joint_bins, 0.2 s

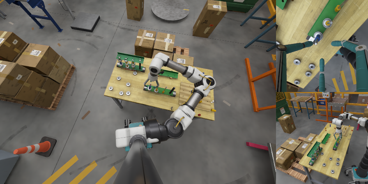R joints 89 55 -78 115 -88 100 75, 422 -183 203, 1 0 -100, -97 26 -1, 61, tips 0 -37 200, 32 19 199, -32 19 199. Torso joints 409. Base. Camera 42 -17 1048, 36 -4 -93, -13 -99 0

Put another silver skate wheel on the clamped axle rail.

121 110 123 125 119 122 142 90 128 128 128 128 128 128 128 128 128 128 128 128 128
